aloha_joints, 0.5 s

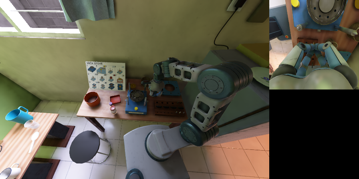R joints 85 -100 10 116 1 54 69, 397 -83 168, 0 -1 -100, 58 -81 0, 0, tips 0 -8 158, 9 0 157, 0 11 158, -9 0 157. Torso joints 483. Base. Head -11 52. Camera 14 149 771, 60 -12 -79, -19 -98 0
[1.491, -1.748, 0.178, 2.023, 0.010, 0.943, 1.202, 0.00, 0.000, -0.008, 0.158, 0.009, 0.000, 0.157, 0.000, 0.011, 0.158, -0.009, 0.000, 0.157, 0.483, 0.000, 0.000, 0.000, -0.192, 0.912]

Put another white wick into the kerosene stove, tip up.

[1.280, -1.687, 0.362, 1.697, -0.001, 1.082, 1.313, 0.00, 0.000, 0.007, 0.150, -0.013, 0.001, 0.143, 0.000, -0.014, 0.142, 0.012, 0.001, 0.144, 0.482, 0.000, 0.000, 0.000, -0.190, 0.912]
